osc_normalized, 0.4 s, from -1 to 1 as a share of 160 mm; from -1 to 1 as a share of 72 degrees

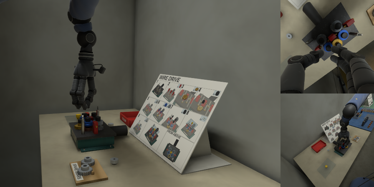R 553 -86 142, -5 -4 -100, -72 -69 6, 19, tips 0 -21 176, 15 20 178, -15 20 179. Camera 340 -1029 323, 44 89 -14, 90 -44 3

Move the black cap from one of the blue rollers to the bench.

[-0.004, -0.019, -0.029, 0.000, -0.002, -0.010, 0.75, 0.000, 0.000, 0.000, 0.000, 0.000, 0.000, 0.000, 0.000, 0.000]
